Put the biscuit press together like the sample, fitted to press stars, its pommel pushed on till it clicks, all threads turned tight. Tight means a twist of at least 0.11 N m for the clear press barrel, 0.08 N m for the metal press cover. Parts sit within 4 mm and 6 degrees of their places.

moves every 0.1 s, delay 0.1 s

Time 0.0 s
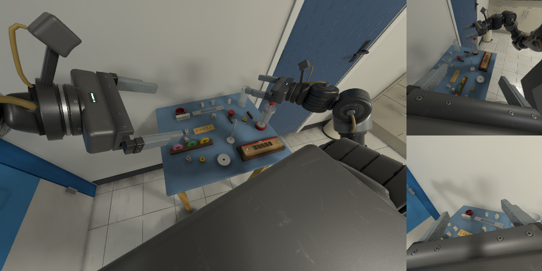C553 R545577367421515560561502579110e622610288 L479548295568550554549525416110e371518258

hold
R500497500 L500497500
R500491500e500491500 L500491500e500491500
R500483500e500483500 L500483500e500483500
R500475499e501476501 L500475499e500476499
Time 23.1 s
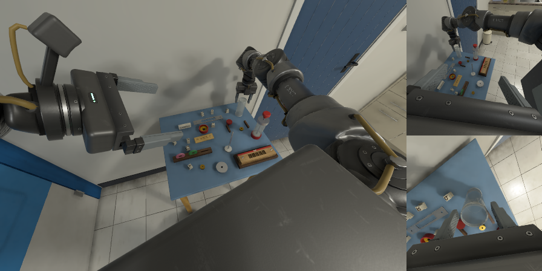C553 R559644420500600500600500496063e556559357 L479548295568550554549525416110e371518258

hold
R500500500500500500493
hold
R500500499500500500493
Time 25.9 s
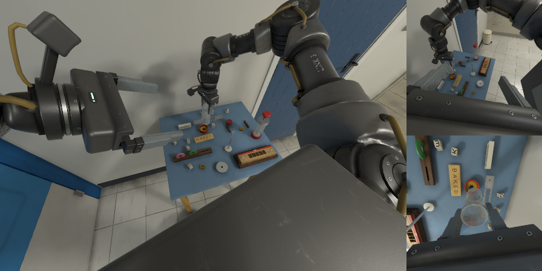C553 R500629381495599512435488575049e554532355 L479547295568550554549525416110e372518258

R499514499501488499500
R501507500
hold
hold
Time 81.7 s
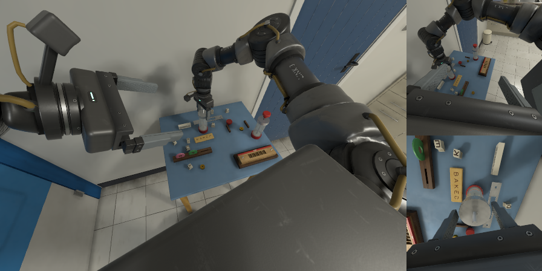C553 R497637383500600500429500570069e544538355 L479547295568550554549525416110e371518258

R500499500500488500460
R500500500500498500490
R500500500500500500490
R500500500500501500490
hold
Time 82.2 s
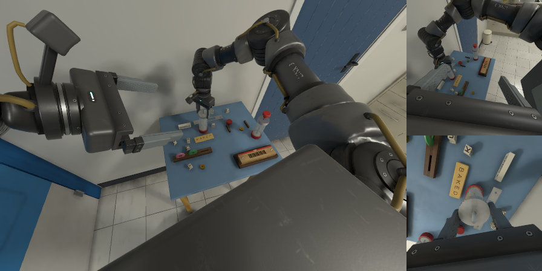C553 R497637383500600500422500562059e543537355 L479547295568550554549525416110e371518258

hold
hold
hold
R500504500500516500500
R500507500500534500500
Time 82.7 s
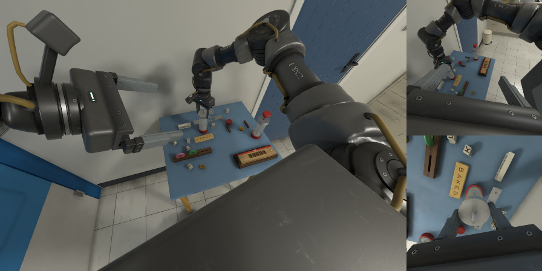C553 R497637383500600500426500568059e543537356 L479547295568550554549525416110e371518258

R500508500501551500500
R500508500501560501500
R501508500500564501500
R501508500500566501500
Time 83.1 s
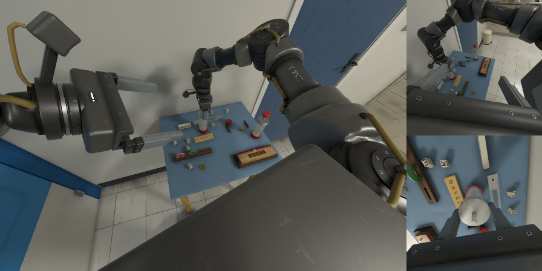C553 R497637384500600500494500600059e545543357 L479547296568550554549525416110e371518258

R501508500500566500500
R501508500500566500500e503514501
R501508500500566500500e502509501
R501508500500566500500e499503500
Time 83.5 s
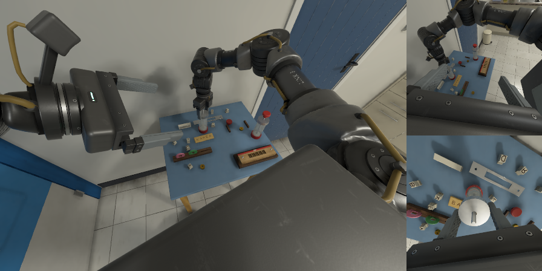C553 R496637384500600501575500567059e547547357 L479547296568550554549525416110e371518258

R501508500499565500500e499504500
R501508500499566500500e499504500
R501508500499566500500e499505500
R501508500499565501500e501502500
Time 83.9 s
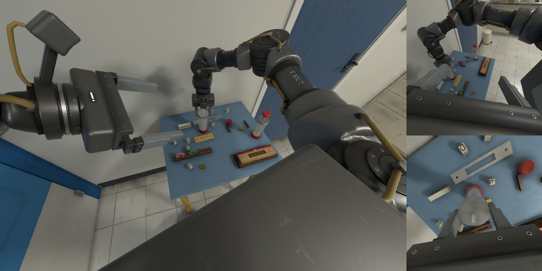C553 R497638384500600501599500484059e546547357 L479547296568550554549525416110e371518258

R501508500500566501500e501503500
R501508500500566501500e501504499
R501508500499566500500e501504501
R501508500499566500500e501506501
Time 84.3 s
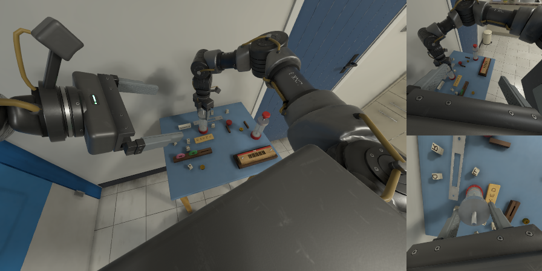C553 R496638384500600501549500413059e546547357 L479548296568550554549525416110e371519259

R501508500500566500500e502504501
R501508500500566501500e502505500
R501507500500565501500e502504500
R501507500500566500500e501504501
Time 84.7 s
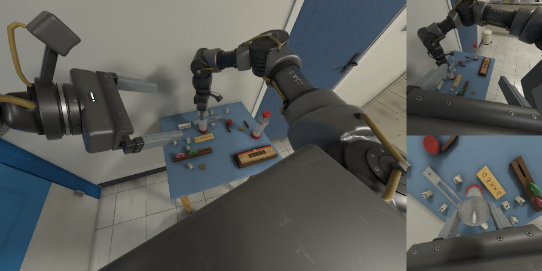C553 R496638384500600501463501407059e547547357 L479547296568550554549525416110e371518258

R502507499499567500500e500503500
R501507499499565500500e502508501
R501504499500557500500e503509501
R501502499499547500512e503509501
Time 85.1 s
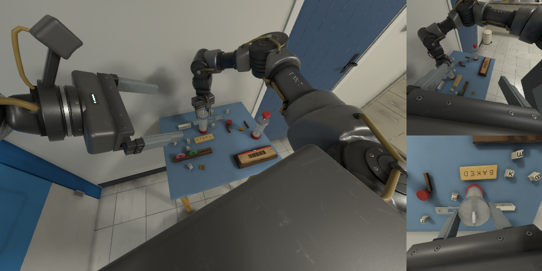C553 R497638383500600501405501468059e547548357 L479547295568550554549525416110e371518258

R501501499499529501500
hold
R500499500500502500500
hold
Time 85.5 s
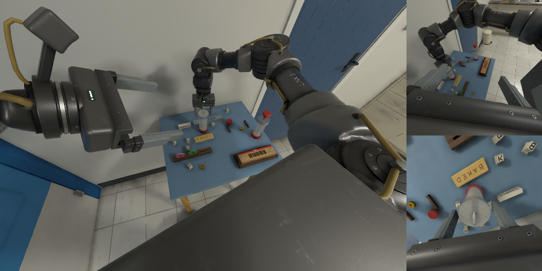C553 R497638383500600500400500493071e548549357 L479547295568550554549525416110e371518257

hold
hold
hold
R500499500500485500500
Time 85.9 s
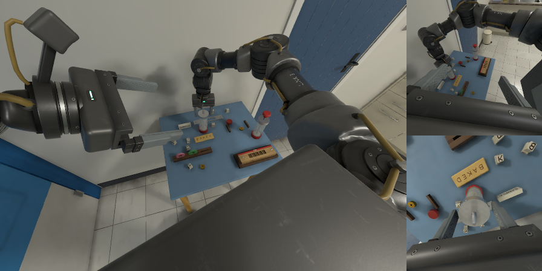C553 R497638383500600500400500493071e547549357 L479547295568550554549525416110e371518257

R500498499500469500500
R500498499500454500500
R500500500500445500500e499489500
R500500501500441500500
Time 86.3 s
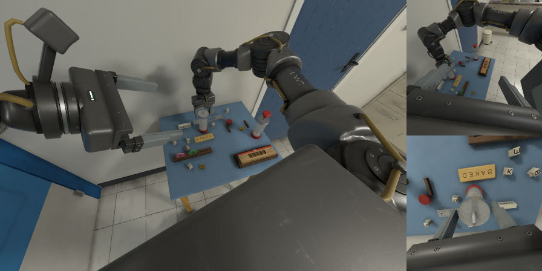C553 R497638383500600500419500441071e547547357 L479547295568550554549525416110e371518258

R500500500500441500500
R500500500500441500500e497489499
R500500500500441500500
R500500500500441500500
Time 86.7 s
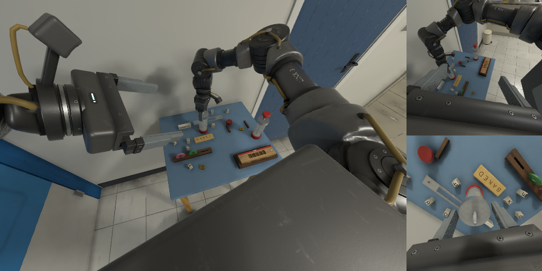C553 R497638383500600500488500401071e545542356 L479548295568550554549525416110e371518258

R500500499500441500500
R500499500501440500500
R500500500501441500500e498495499
R500500500500441500500e500500500
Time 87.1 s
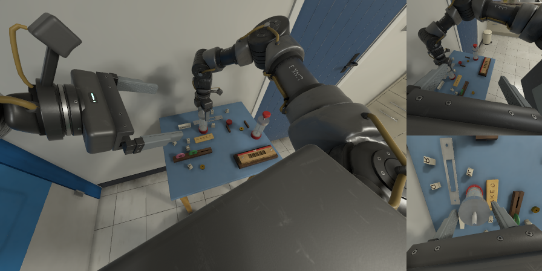C553 R497638383500600500564501423071e544539356 L479548295568550554549525416110e371518258

R500500499500440499500e501502500
R500499500500440500500
R500500500500442500500e500501500
R500499500500449500500
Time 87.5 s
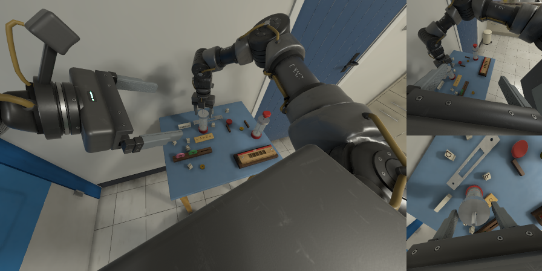C553 R497637383500600500600500494071e544538356 L479547295568550554549525416110e371518257

R500500500500457500460e502504501
R500500500500474500460
R501501500500490500460
R501501500500499500460
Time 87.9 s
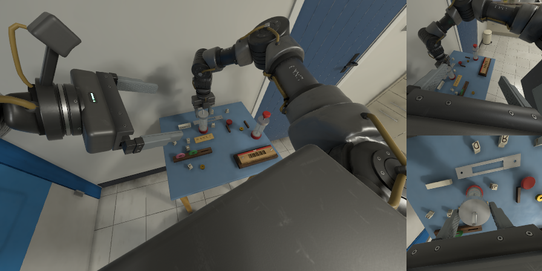C553 R497638383500600500594500534059e544540356 L479548295568550554549525416110e371518258

R501500500500500500490
R500500500500500499490
R500500500500500499490
hold
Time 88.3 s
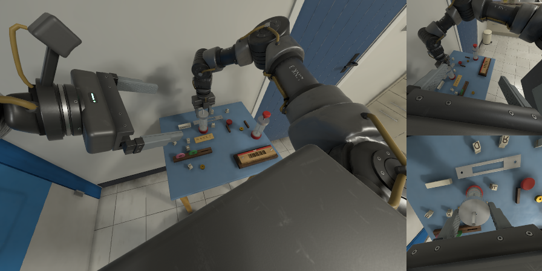C553 R497638383500600500594500534059e544540356 L479548295568550554549525416110e371518258

hold
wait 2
R501504500500517500500
R501508500500535500500
R500509500500550500500
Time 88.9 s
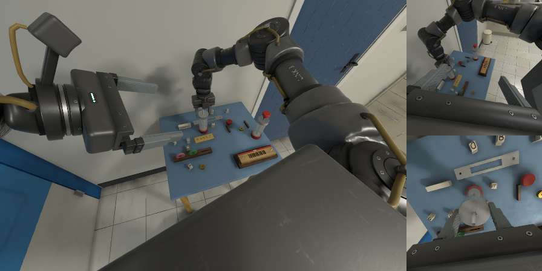C553 R497638384500600500599500512059e545542357 L479548296568550554549525416110e371518258

R500509500500559500500
R500509500500564500500
R500509500499565500500e502513501
R500509500499565500500e501508501
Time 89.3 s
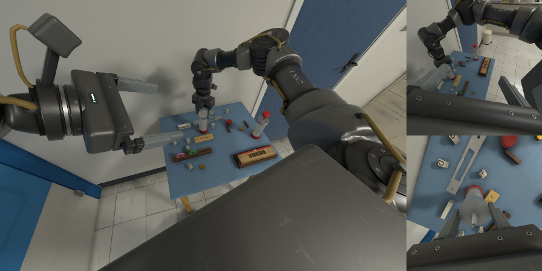C553 R497638384500600500576500435059e546547357 L479548296568550554549525416110e371518258

R500509500500565500500e501508501
R500509500500565500500e501505501
R500509500500565501500e501503500
R500512500500565501500e501507499
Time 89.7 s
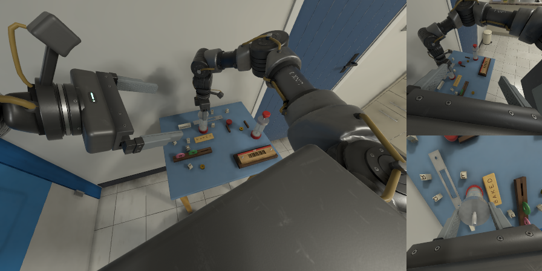C553 R497639384500600501497501400059e546547357 L479548296568550554549525416110e371519259

R500515500500564500500e499512500
R500517500499563500500e499513501
R500517500499559500500e499513501
R500517500499554500500e500516500
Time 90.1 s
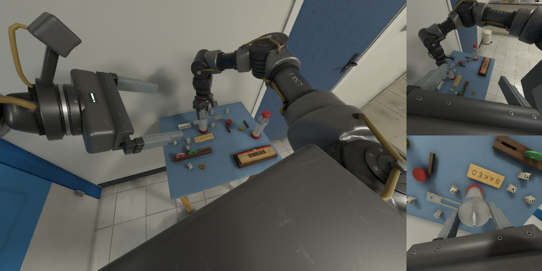C553 R496639384500600501423500436060e547549358 L479547296568549554549525416110e371518259

R502515501499547500500e501514501
R502514501499538500500e501513500
R503513501499530500500
R502512500499518499500
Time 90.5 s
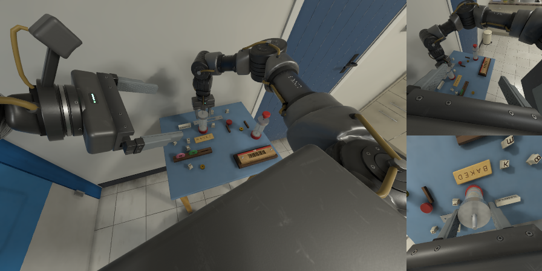C553 R496641384499600501401499484059e547552358 L479548296568550554549525416110e371519259

R502512500499508499500
R501511500
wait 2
R501509500
R501506500e499498501
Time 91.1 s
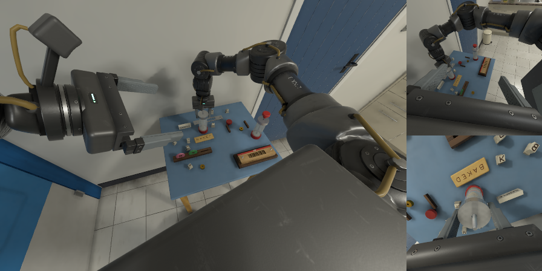C553 R496641384500600501400500490059e547553358 L479548296568550554549525416110e371518259

R501503500e498493500
R501501500499500500515
R501500500
hold
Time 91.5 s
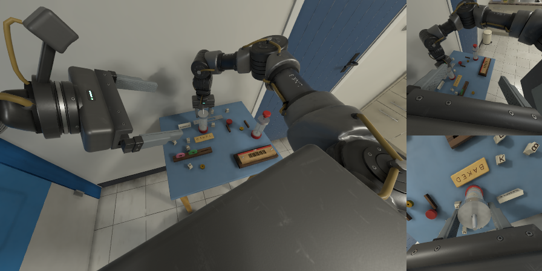C553 R497640383500600500400500490059e548550357 L479547295568550554549525416110e371518258

hold
hold
hold
R500500500
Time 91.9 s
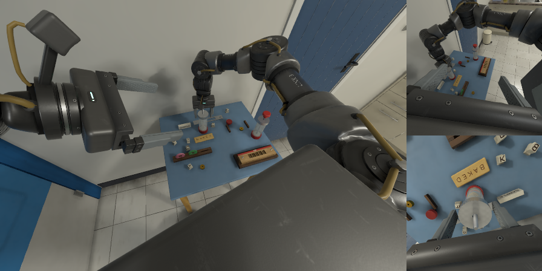C553 R497640383500600500400500490074e547550357 L479547295568550554549525416110e371518258

R500499500
R500493500
R500484500
R500473499e503476499
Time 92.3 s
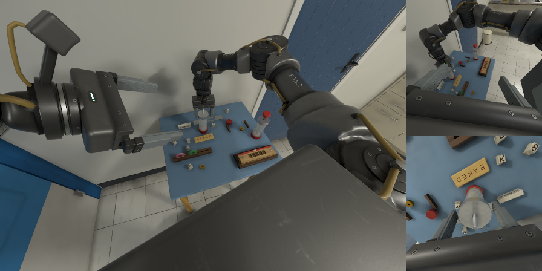C553 R497638383500600500400500490074e548548357 L479547295568550554549525416110e371518257

R503466497501500500500e506469498
R513463488503500500500e520466497
R526469478506500500500e538469495
R541486479509500501500e550483494
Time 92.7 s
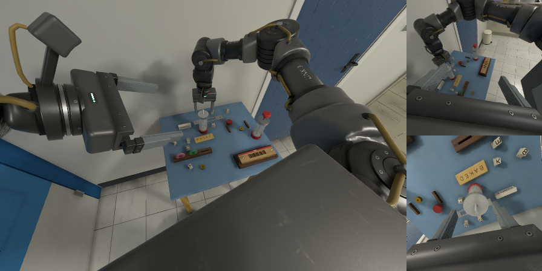C553 R500626380500600503400500490074e556536356 L479548295568550554549525416110e372518258

R550506488511500501500
R551526504510500501500
R545538518510500501486
R541545526509500501500
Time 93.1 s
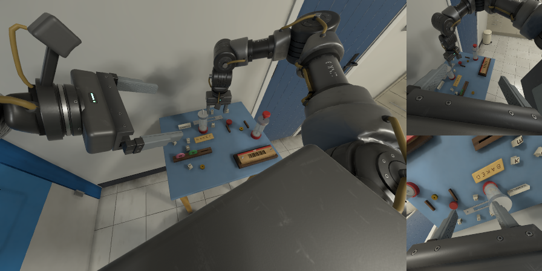C553 R518629378498599517400500490074e575540354 L479548295568550554549525416110e371518258

R538545528510499501500
R537542526509499500500
R534538523508500500500
R525528518507500501500
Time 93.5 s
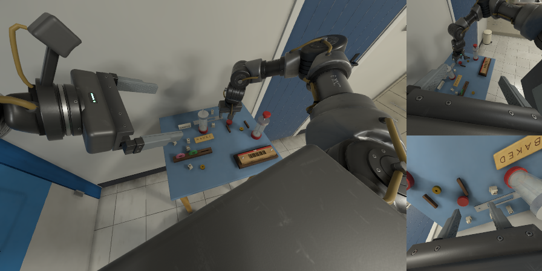C553 R533647388497596529401500489060e587551350 L479548295568550554549525416110e371518258

R516519513505500501500
R507509507
hold
hold
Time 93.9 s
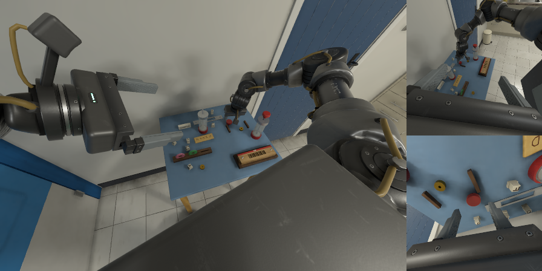C553 R539654392496594534401500490060e590555349 L479548295568550554549525416110e371518258

hold
hold
R500508503
R500517506
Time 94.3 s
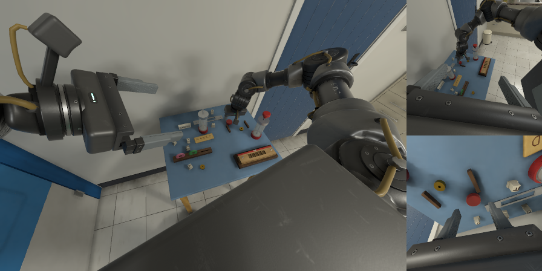C553 R539654393496594534401500490060e589555349 L479548295568550554549525416110e371518258

R500526509
R499528510
R499526509
R499519507
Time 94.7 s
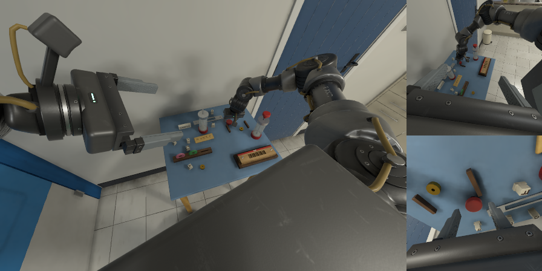C553 R539664396497594534401500490060e585562350 L479548295568550554549525416110e371518258

R500511504e493505502
hold
hold
hold
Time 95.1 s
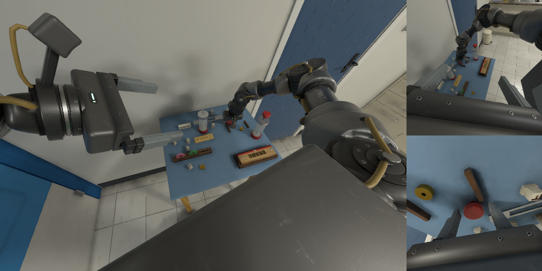C553 R539668398496594534401500490060e584563351 L479548295568550554549525416110e371518258

R500499499500500500460
R500500500500500500460
R500500500500500500460
R500500500500500500460
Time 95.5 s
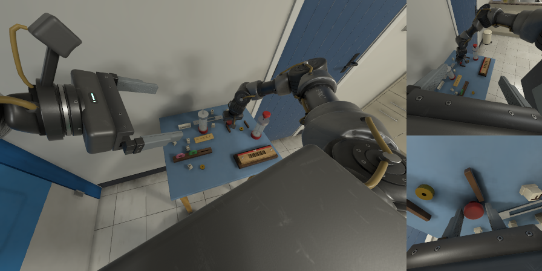C553 R539668398496594534401500490039e584563351 L479548295568550554549525416110e371518258

R500499499500500500490
R500499500500500500490
R500500500500500500490
hold
R499496499
R499487500
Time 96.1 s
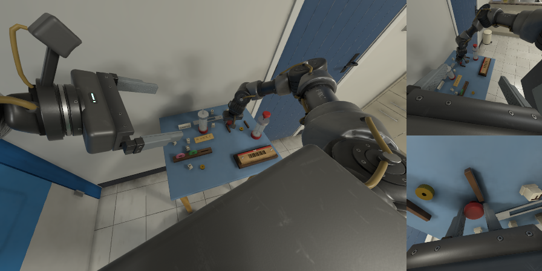C553 R539668398496594534401500490038e584563351 L479548295568550554549525416110e371518258

R495474498500498500500
R486460495500495500500
R476450492499491499500e499471503
R468445490499488499500e493467504 Le501500500
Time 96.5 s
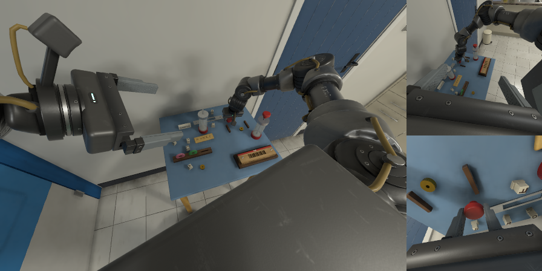C553 R535656396495594534401500485038e585555351 L479548295568550554549525416110e371518258

R463443489499486499500e488465504
R462444488499486500500
R460444488499485500500
R459447487500484500500
